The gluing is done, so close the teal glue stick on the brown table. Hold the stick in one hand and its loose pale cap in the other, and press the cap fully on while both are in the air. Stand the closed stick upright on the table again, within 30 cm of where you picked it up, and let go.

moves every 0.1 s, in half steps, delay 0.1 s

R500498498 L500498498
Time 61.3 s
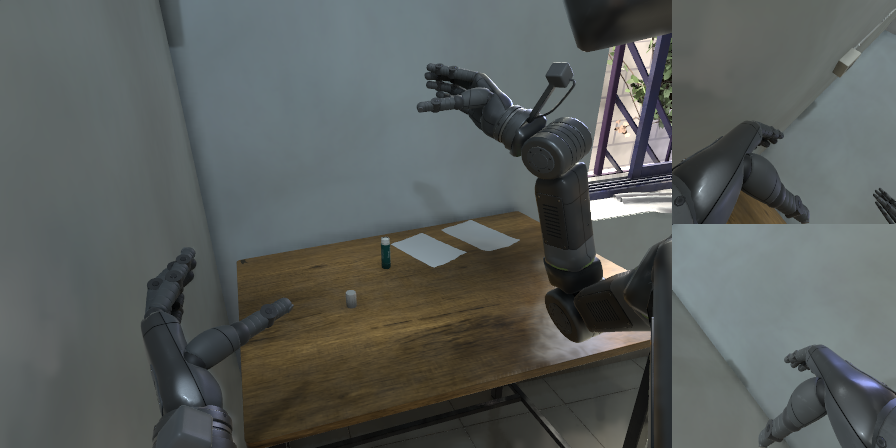C524 R539519433405486526530462587096t515488623i521606624m504606625r487607622l472604602e601611402 L471553343542484589587534465096t515512623i521394624m504394625r487393622l472396602e490628242

Rm500498500
Ri498500500m500481499r500489501l500498501
Ri496500500m500456485r500458494l502476507
Ri495500500m502444462r502436467l506446496
Rm502457456r503448447l507438468
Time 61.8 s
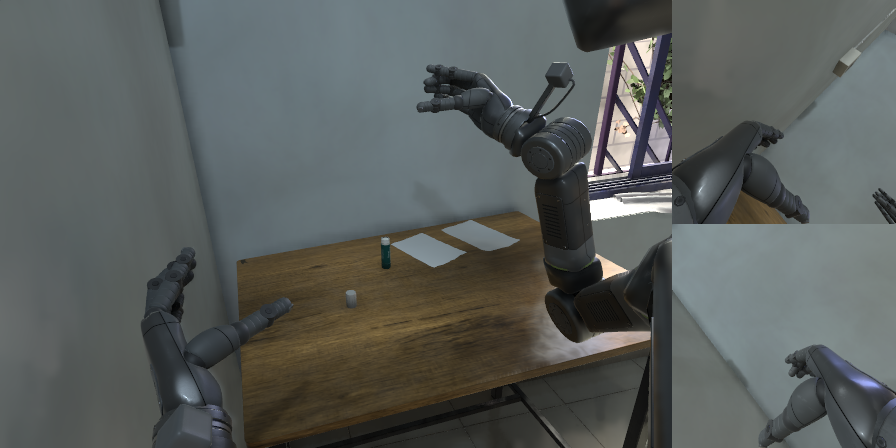C524 R539519433405486526530462588087t515488623i518605624m504574618r487579621l473591608e601611402 L471553343542484589587534465096t515512623i521394624m504394625r487393622l472396602e490628242

Ri498500500m502481468r502476454l504461454
Rm501495486r501496475l502487462
Rm500499493r500500493l500501483
Rm500500495
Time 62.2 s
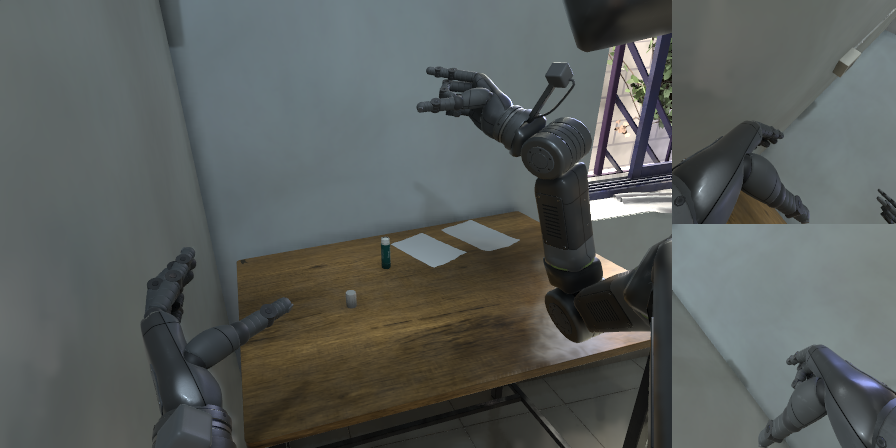C524 R539519433405486526530462588071t515488623i516605624m506543579r490540569l478539563e601611402 L471553343542484589587534465096t515512623i521394624m504394625r487393622l472396602e490628242

Rr500500498
Rl501500499 Li501500500r500511501l500502501
Li502500500m501500500r500542494l502524507
Lm502500500r502564467l506554496
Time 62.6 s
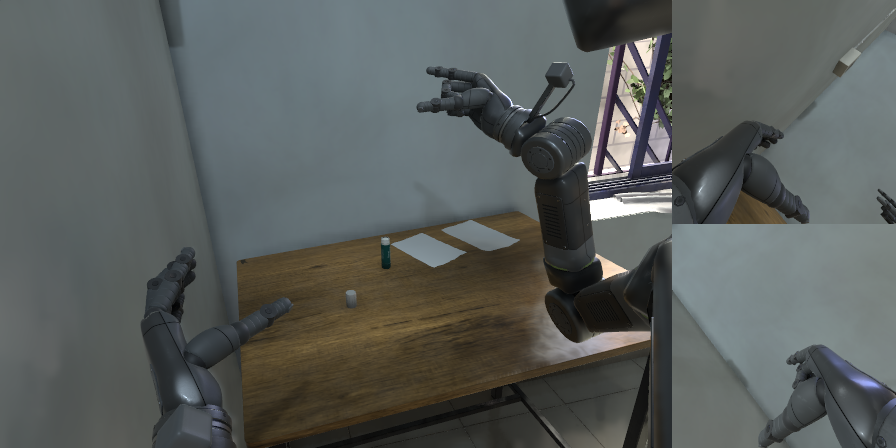C524 R539519433405486526530462588072t515488623i516605624m506544574r490540566l479539560e601611402 L471553343542484589587534465096t515512623i522395624m504394625r487399622l472397603e490628242

Lr503553448l507562468
Li501500500r502524454l504539454
Lr501504475l502513462
Ll500499483
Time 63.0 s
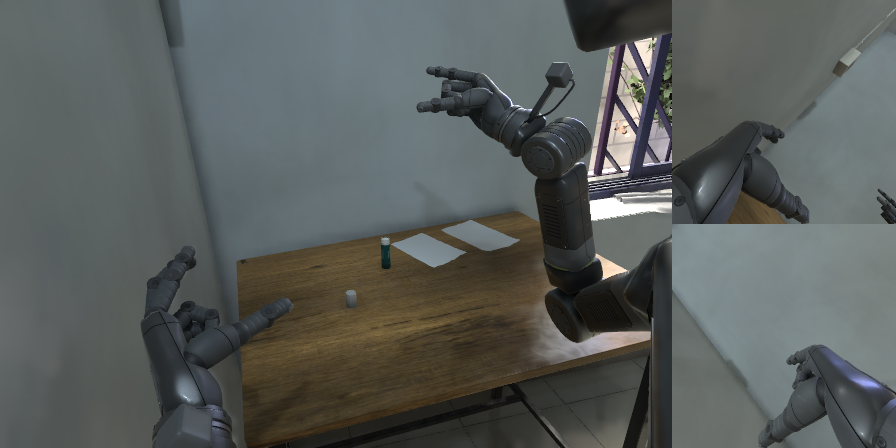C524 R539519433405486526530462588072t515488623i516605624m506544574r490540566l479539560e601611402 L471553343542484589587534465096t515512623i523395624m506394625r490460572l478462570e490628242

Li500502501r500500496l501500495
R498500504502500498500t500506501i499495501 L504504504500500498500t500494501i500509501m500506500l501500498
R493506517503498492500t500511501i499489501 L509512513500500496500t500489501i500514501m500512500
R485516537505496482500t500512501i500489501 L520530533499502492500t500488501i500512500m500512500l500500499
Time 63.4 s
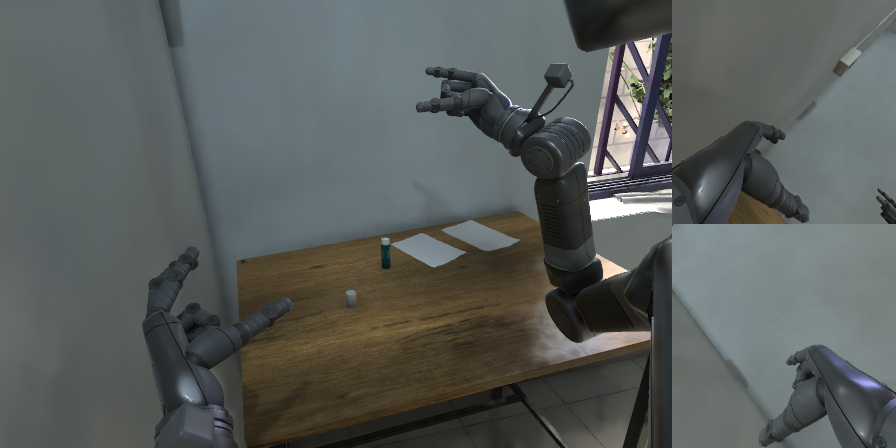C524 R539519434404487526529461587067t515491624i515602625m506544574r490540566l479539560e601611402 L471554344542484589588533465095t515509624i523401626m506397625r490460566l479461560e490628243

R476524558506494473500t500511499i500488496 L532546554497504486500t500487500i500510499m500512500
R473530568508494465500t500510494i500487488 L539560569496504478500t500487500i500511500m500512500e562528550
R475532568509494461500t500512487i501486483 L544564575494504474500t500487500i500512500m500512500e553522542
R476532562509494461500t500511484i501489487 L544566577494506470500t500487500i500511500m500512500e555518542
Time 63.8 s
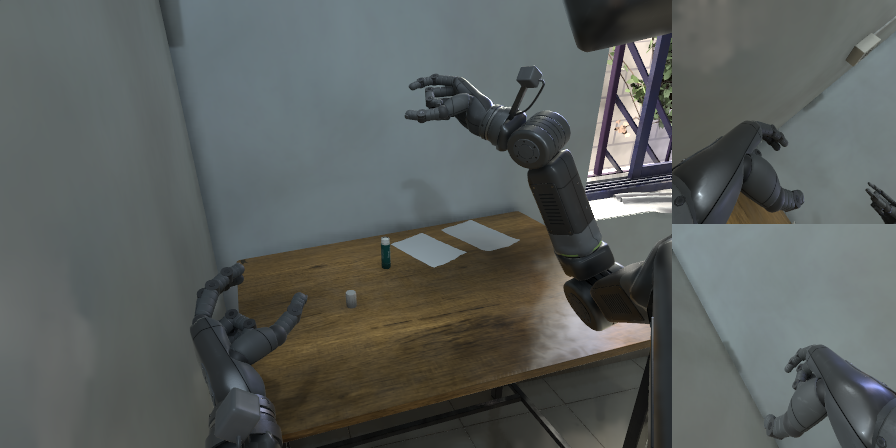C524 R534526446403505522517452586042t515506621i515584618m506544574r490540566l479539560e609607404 L477564356542481589590522463064t515493624i524416625m506413625r490460566l479461560e499633250

R476530558509492461500t501510487i501495493 L544566575494506470500t500496500i500505500m500506500e566516549
R476530554509492461500t500505493i500497498 L544568575494506470500t500497500i500503500m500505500e576514553
R478530552509494461500t500503498i500497500 L546568575494504470500t500497500m501504500e566508547
R479530548509494461500t500502500i500499500 L544566575494504472500e543502539
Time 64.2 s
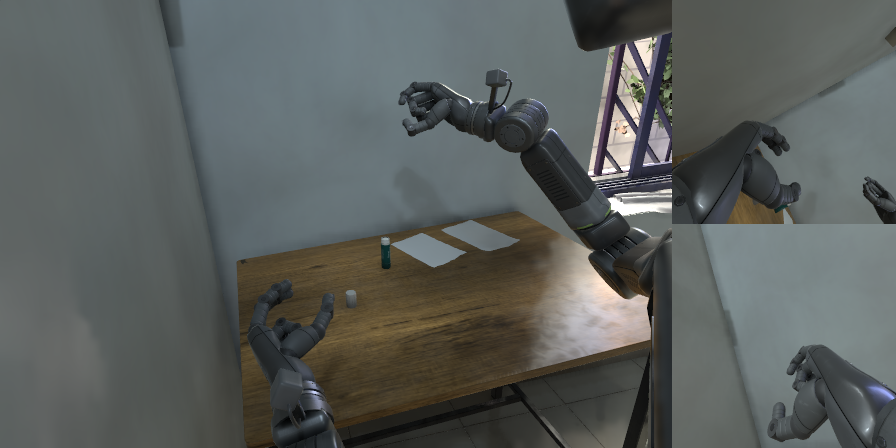C524 R529534458406530517498445583027t516517607i516576607m506544574r490540566l479539560e621594408 L486578372541476588591501458047t515485624i523423625m506422625r490460566l479461560e512636260

R479530546511494461500t501505499i501496499m500500499r500501499l500500499 L541564573494504476500t500496500i500503500e524498532
R479530544509492461500t500502500i500499500m501500500r500501500 L535556564497504482500t501488498i500507499m500506498r500500498l500500498e512496529
R479532544509492461500t500503499i500496499m500500499r500500499 L530546554497502488500t500499500i501500500m499500500r500500501l501500500e508496526
R485532543509494461500t500499500i500501500m500500501r500500501 L523534538t500502500i500498500m500499500r500500501e505496520
